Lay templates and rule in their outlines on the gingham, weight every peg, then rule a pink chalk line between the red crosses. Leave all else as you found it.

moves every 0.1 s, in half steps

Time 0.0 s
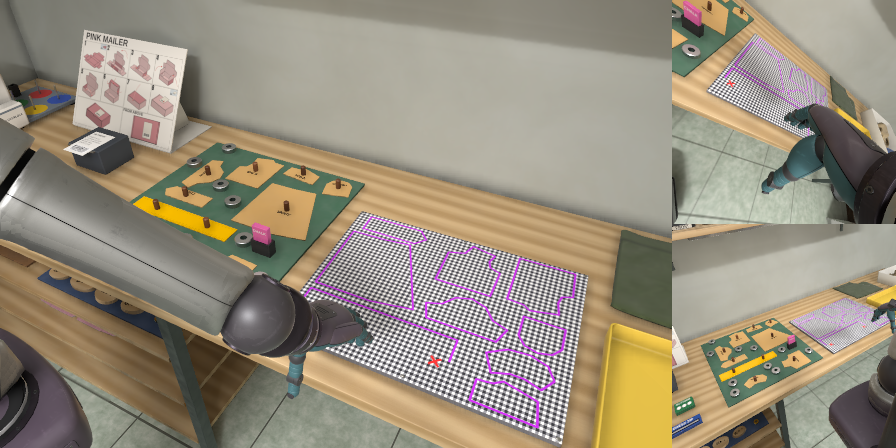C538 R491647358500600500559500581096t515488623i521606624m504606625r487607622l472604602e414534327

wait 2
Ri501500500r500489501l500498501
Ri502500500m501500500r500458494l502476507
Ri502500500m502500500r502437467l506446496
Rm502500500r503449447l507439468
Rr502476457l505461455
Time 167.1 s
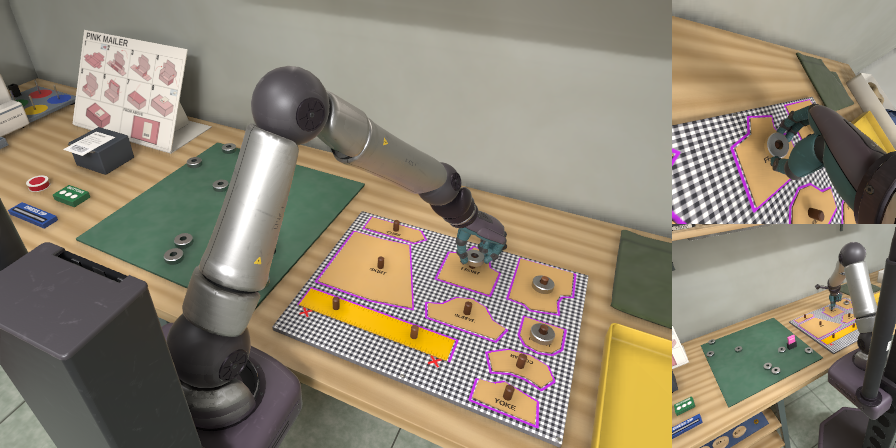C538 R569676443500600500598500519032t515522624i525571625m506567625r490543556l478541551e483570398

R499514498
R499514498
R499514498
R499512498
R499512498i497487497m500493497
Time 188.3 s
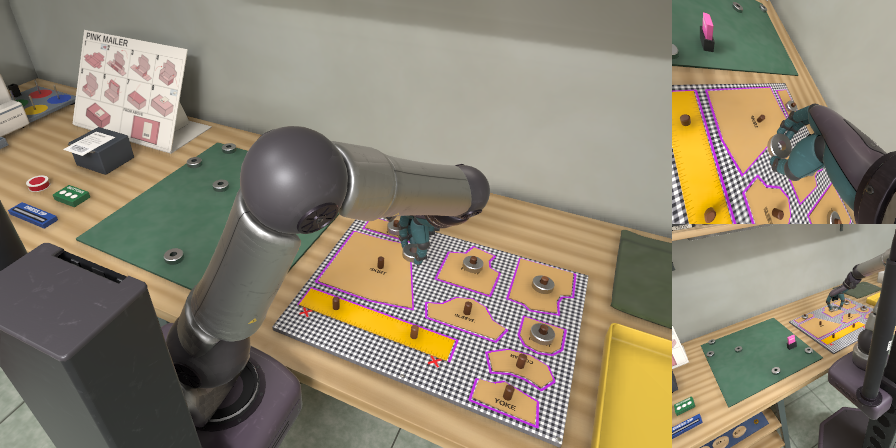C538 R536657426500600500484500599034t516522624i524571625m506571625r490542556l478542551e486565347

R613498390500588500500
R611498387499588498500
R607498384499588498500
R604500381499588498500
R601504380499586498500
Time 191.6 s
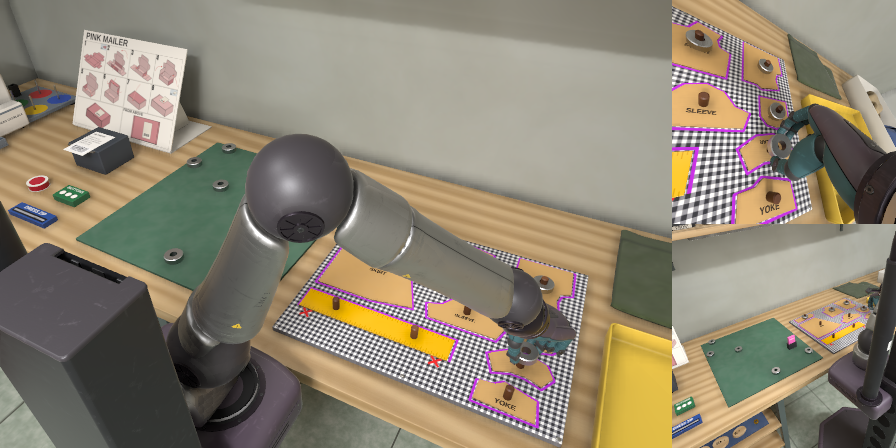C538 R576674381500600500584500554034t516522624i524571625m506571625r490542556l478542551e489566345

R497512499
R498512501
R500512500
R498512501
R498512501
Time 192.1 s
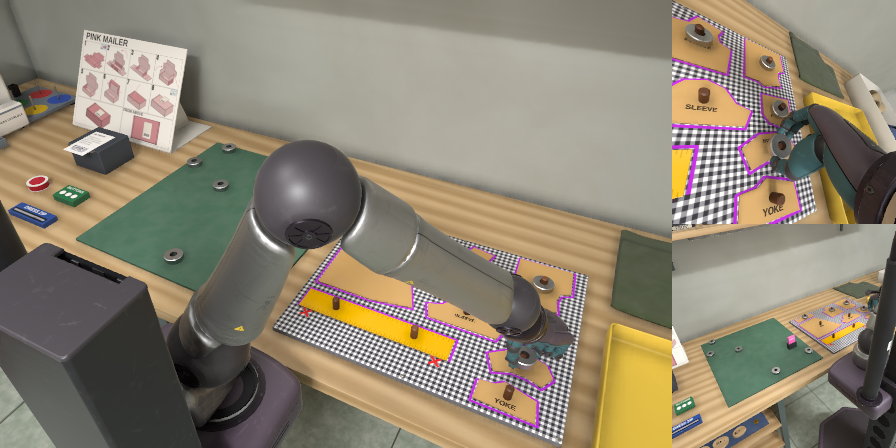C538 R576677381500600500584500554034t516522624i524571625m506571625r490542556l478542551e490567344

R497512499
R497512499
R499512498
R500512500
R500512500
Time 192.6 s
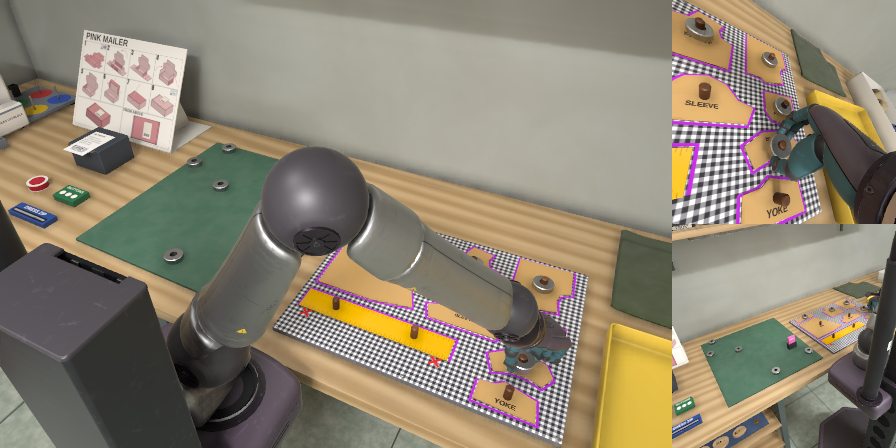C538 R576680381500600500584500554034t516522624i524571625m506571625r490542556l478542551e492569343

R498508501
hold
hold
hold
R498502501t500510498i499494499m500495499
Rt500499500i500499500m500499500
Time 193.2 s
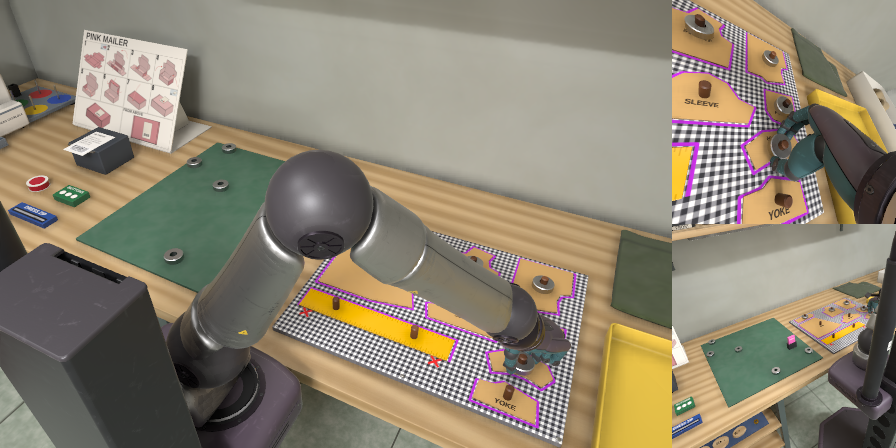C538 R576681381500600500584499554035t516521624i524571625m506571625r490542556l478542551e493569343

R497500499t500498500i500502500m500502500
R498494501t500496500i500505500m500504500
R496474504t500491500i500512500m500512500r500499502l500499501
R490450516t500489500i500513500m500512500r500497503l501497503
R472422543t500493500i500508500m500508500r500499506l500499504
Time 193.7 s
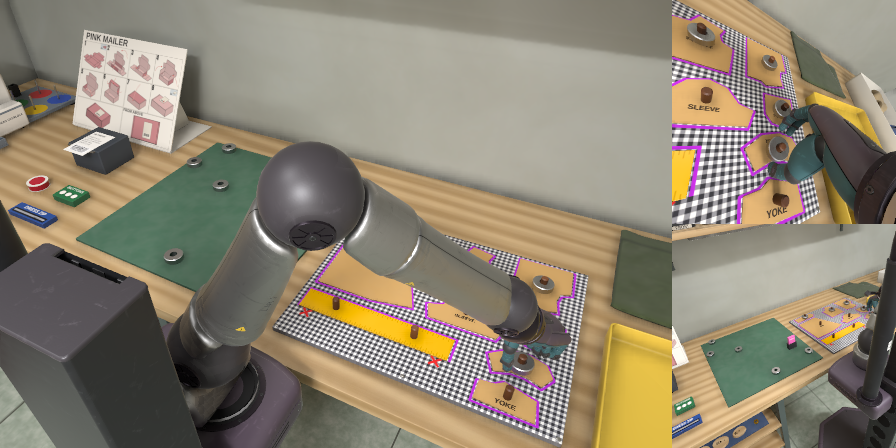C538 R575676383500600500584500554058t515510624i524583625m506583625r490540558l479540553e491568344

R451404576500498500500r500499504l500499503
R426398615501496502500r500500503l500499506
R406404643r500500502
R393426658500496500500r500500502
R386452662500496500500r500500502
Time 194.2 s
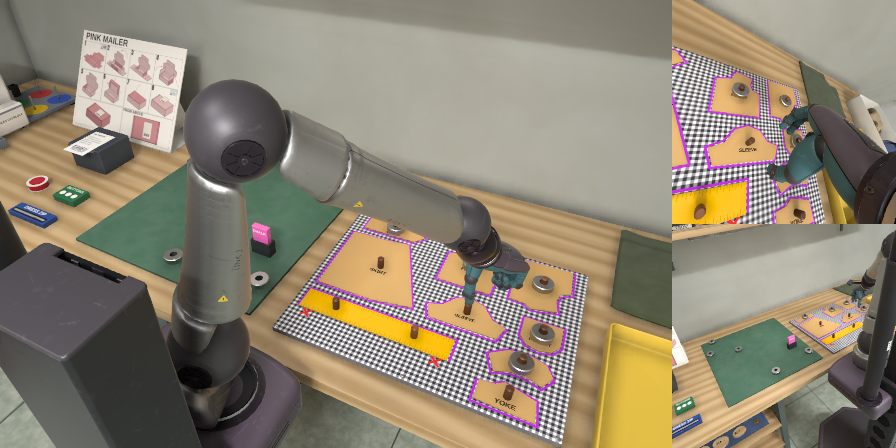C538 R560659407500600500583500556060t515509624i524584625m506584625r490540563l478539559e473559359

R380476658500494500500r500500502
R377488653r500500502
R372494647501494502500
R368496639r500500501
R362498627501496502500
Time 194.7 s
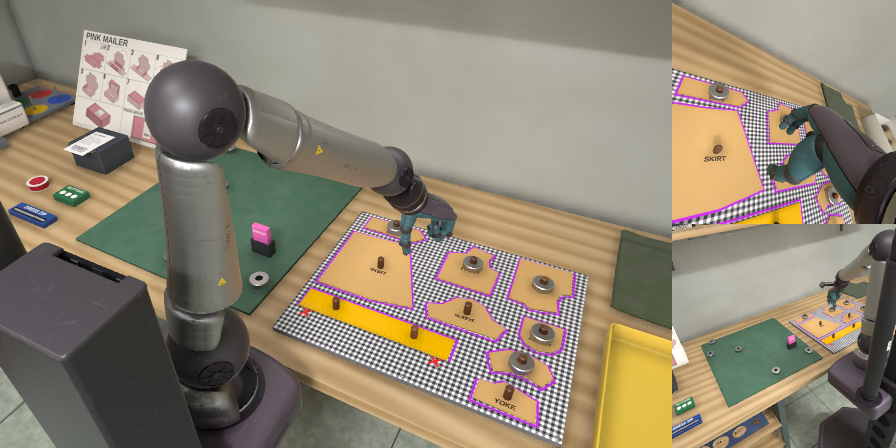C538 R535657436499600499581501559060t515509624i524584625m506584625r490540566l478539559e462557367

R359498617502496499500
R355498604502496499500
R351498590502494499500
R344498578
R340498564501496502500
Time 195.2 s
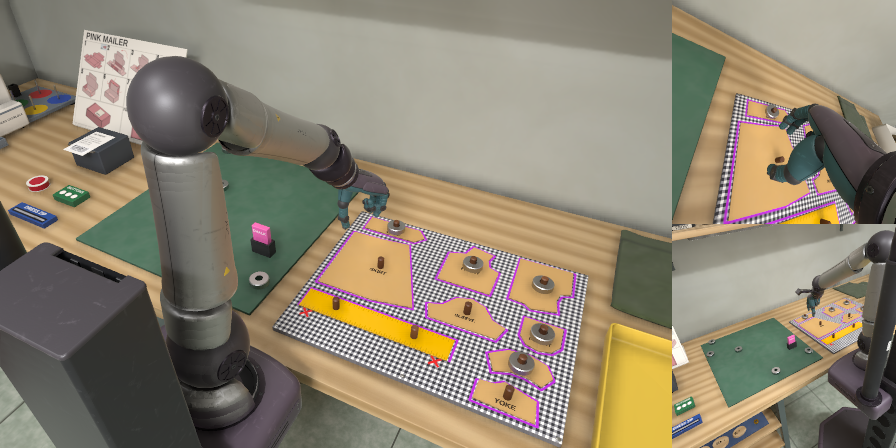C538 R506657456500600500579500562060t515509624i524584625m506584625r490540566l478539559e457557369

R334498552501496502500
R330498540501496502500
R324498528501494502500
R318498517
R314498503500494500500
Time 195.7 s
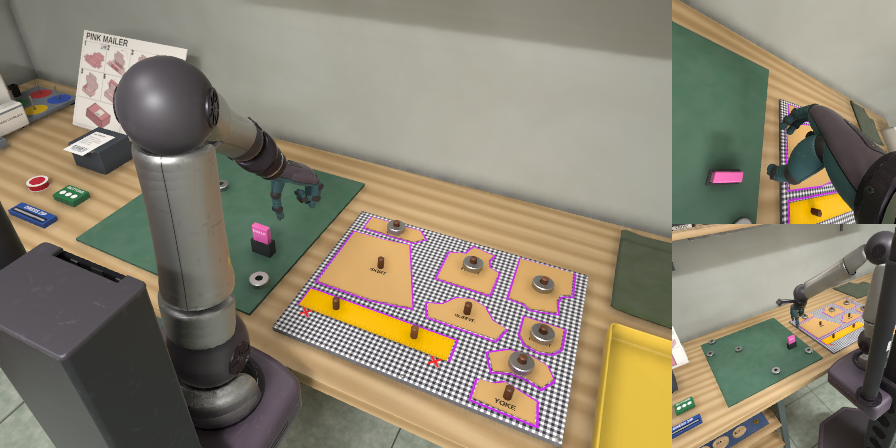C538 R472657463500600500577500564060t515509624i524584625m506584625r490540566l478539559e454556369

R309498494
R305498486500494500500e503504528
R304500479
R302510471501496502500
R305526468501496502500
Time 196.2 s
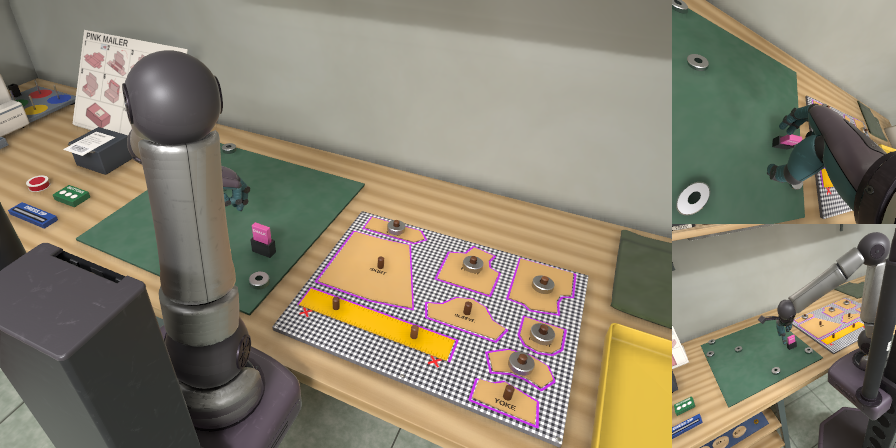C538 R433657460500600500575500566060t515509624i524584625m506584625r490540566l478539559e454557375

R322550466501496502500
R349572470498496501500
R393580478
R434578484
R466560490501498502500
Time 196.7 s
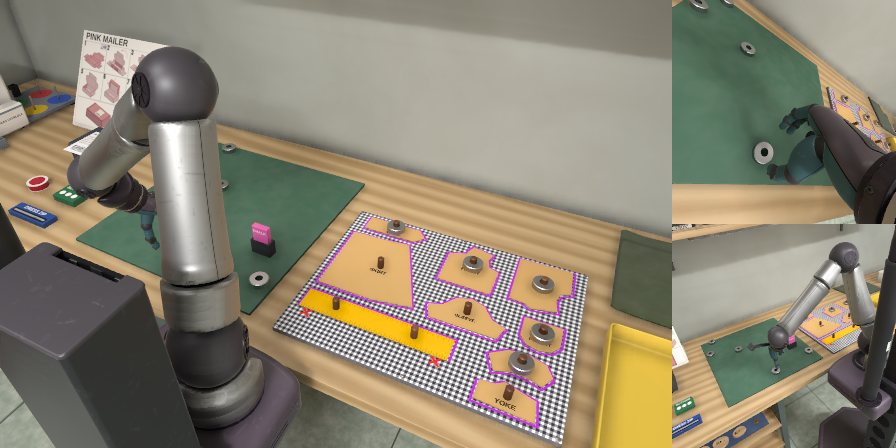C538 R409671456500600500574500568060t515509624i524584625m506584625r490540566l478539559e449563396

R486540494
hold
hold
hold
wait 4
R505500497
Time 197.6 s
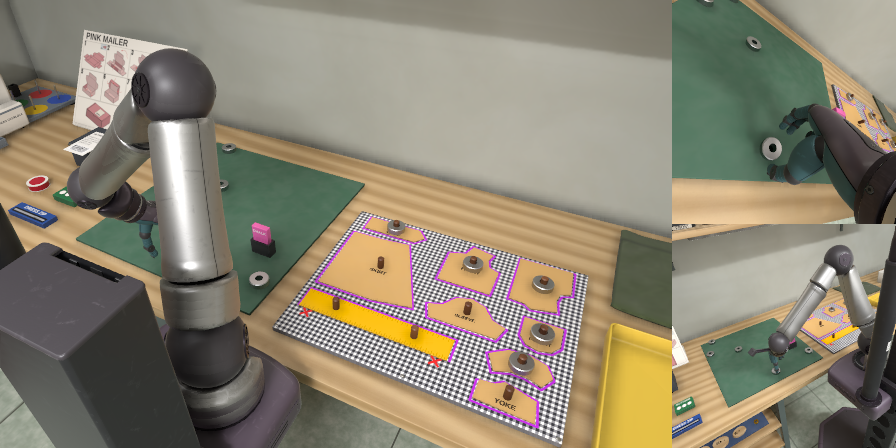C538 R407675456499600500573500568060t515509624i524584625m506584625r490540566l478539559e447565400

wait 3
R501498497
hold
hold
R501502497
R500506500
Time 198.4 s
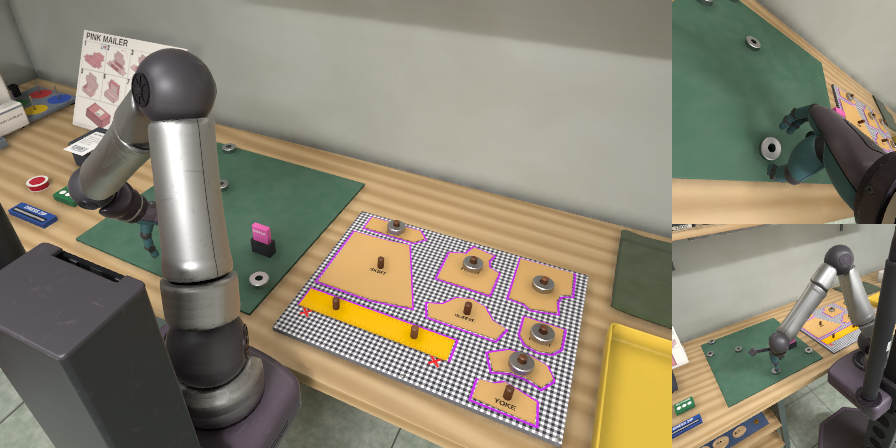C538 R408675456499600500573500568060t515509624i524584625m506584625r490540566l478539559e447565400

R498518501
R498530501
R498536501
R500536500t500507500i499494500m500494500
R499526498t500513500i499488500m500488500
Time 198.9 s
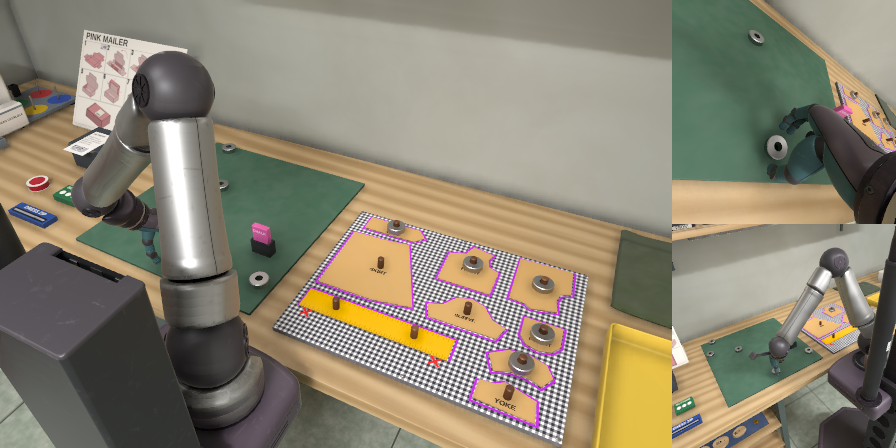C538 R407680456499600500573501568058t516510624i524583625m506583625r490540566l478539559e445567404

R500516500t499513500i500488500m500488500
Rt499510500i500488500m500489500
R501502497t500507500i500495500m500495500
R501500497t501501499i500499499m500499499
Rt502511498i499496499m500496498r500501498l501501498
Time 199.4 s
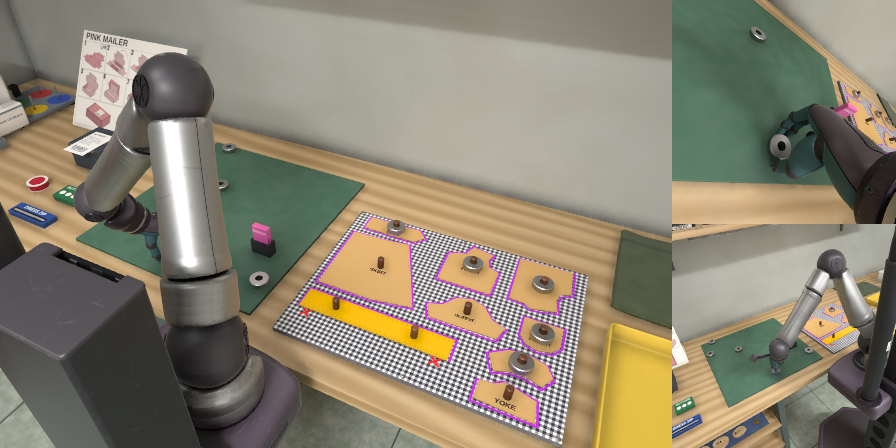C538 R407682456499600500573500568036t515520625i524572626m506571626r490540566l478539559e445568406

Rt502518496i499491498m500492497r500500497
Rt502520495i499490498m500491497l501501497
R501498497t502521495i499488497m500489497r500500497
R501490497r500500497l500500498
R504478498t501520495r500500497l500500498
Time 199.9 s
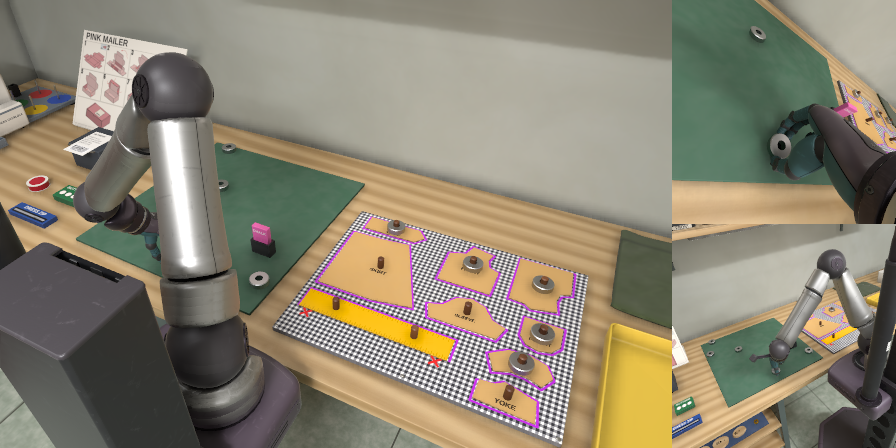C538 R407682456499600500573500568034t515522624i524571625m506570625r490540562l479540556e445568406

R520450499500504500500r500500497l500500498e523478466
R542424499500508500500e536466437
R579402501500512500500t502521495r500501497l500501498e546454403
R612394500500518500500e546452377
R642400498500524500500
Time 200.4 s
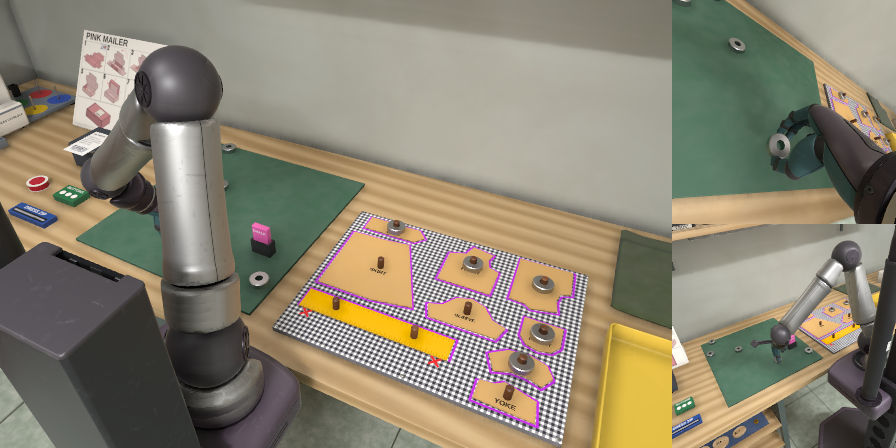C538 R417668457499600500577501564033t515522624i525571625m506569625r490541558l479541553e451561392

R661414496500526500500r499501499l500501498
R671442493500528500500
R674466491502528499500
R674484487501530497500r500501499
R673494483499530498500
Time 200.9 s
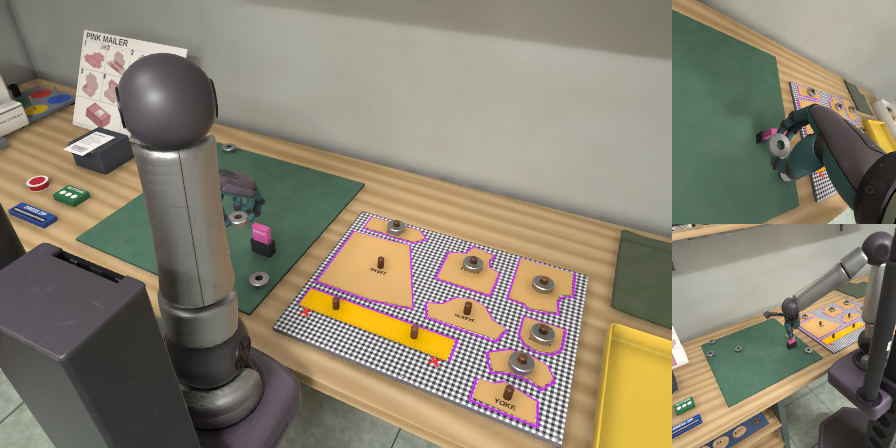C538 R450657456499600500587501549033t515522624i525571625m506569625r490542556l478542551e454557371

R671496475499530498500
R671498471500530500500
R667498463502530499500
R666498457502528499500
R664498452501528497500
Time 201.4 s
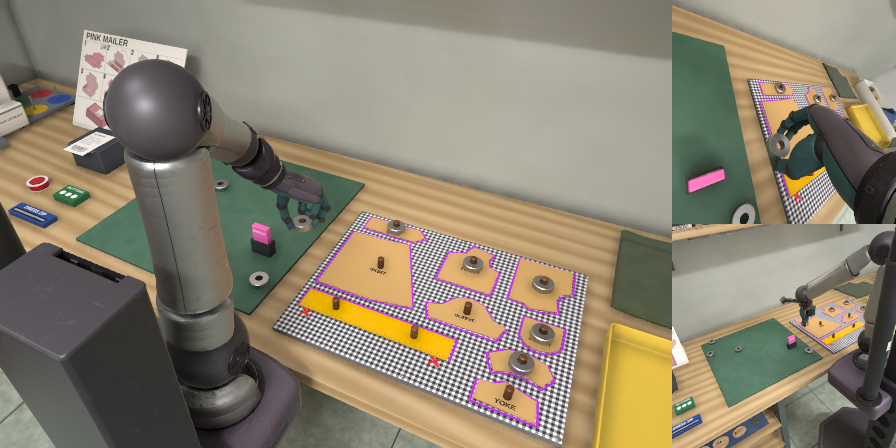C538 R483657450499600500595501530033t515522624i525571625m506569625r490542556l478542551e453556366

R663498446499528498500
R659498438499530498500
R658498432500530500500
R657498424502530499500
R654498419501530497500
